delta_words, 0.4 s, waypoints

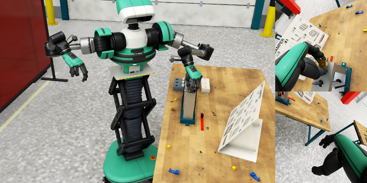R -310 661 1351, -2 100 1, 84 2 -54, 68, tips 15 5 124, 24 88 125, 6 88 125, -9 40 66, -21 39 59. L 309 787 1447, -1 100 -1, -51 0 86, 18, tips 15 -28 125, 24 -61 126, 6 -62 125, -10 -43 56, -22 -42 51. Base. Camera 1012, 0 49 87, 100 0 0

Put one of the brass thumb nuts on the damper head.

R right 0 close 1t500500500m500500500r500500500l501500500 L left 1 down 1 away 1 cw 37 close 16t500485496i498507498m500506497r500500500l500500500 B500500500
